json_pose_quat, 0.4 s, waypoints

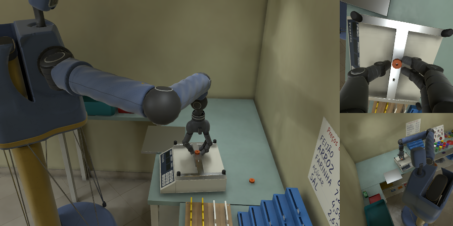R 602 -483 129, 0 0 -100, 95 -32 0, 24, tips 0 -24 176, 15 23 178, -15 23 178. Base. Camera -79 -1553 1048, 39 78 -49, 89 -45 -1
{"arm": {"position": [0.602, -0.483, 0.129], "rotation": [0.001, 0.814, 0.581, 0.001], "gripper": 0.024, "thumb": [0.000, -0.024, 0.176], "index": [0.015, 0.023, 0.178], "middle": [-0.015, 0.023, 0.178]}, "base": [0.000, 0.000, 0.000]}

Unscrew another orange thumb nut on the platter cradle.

{"arm": {"position": [0.603, -0.483, 0.129], "rotation": [0.001, 0.812, 0.583, 0.002], "gripper": 0.016, "thumb": [0.000, -0.020, 0.176], "index": [0.015, 0.018, 0.178], "middle": [-0.015, 0.019, 0.178]}}
